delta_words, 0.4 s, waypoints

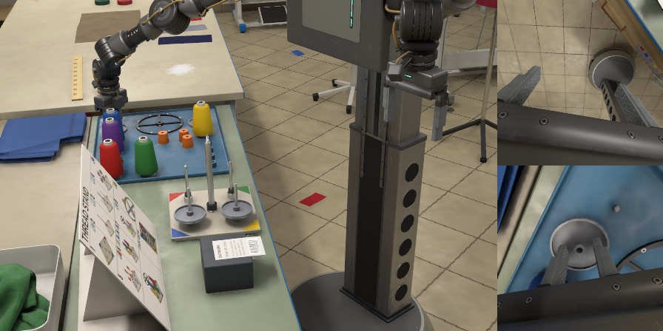R -485 961 2127, 0 100 0, 57 0 82, 36. L 302 572 1232, 0 100 0, -61 0 79, 110. Base. Camera 984, -2 47 88, 100 3 0

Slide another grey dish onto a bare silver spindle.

R down 1 tipaway 0 close 36 L right 0 B500500500
